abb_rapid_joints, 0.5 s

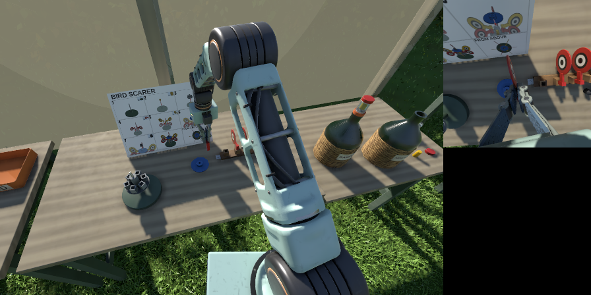R joints -20 51 0 81 1 48 -4, 579 200 127, 0 1 -100, 39 -92 -1, 5. Torso joints 440. Base. Camera -4 135 771, 63 0 -77, -1 -100 0
MoveAbsJ [-19.7,50.7,0.2,81.4,0.6,47.5,-3.7], vmax, fine, tool0;
g_MoveTo 4.6;
Set_torso [440.2];
Set_base [0.0,0.0,0.0];

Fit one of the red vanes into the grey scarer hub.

MoveAbsJ [-28.6,50.7,3.5,76.9,-2.0,51.0,-3.5], vmax, fine, tool0;
g_MoveTo 0.0;
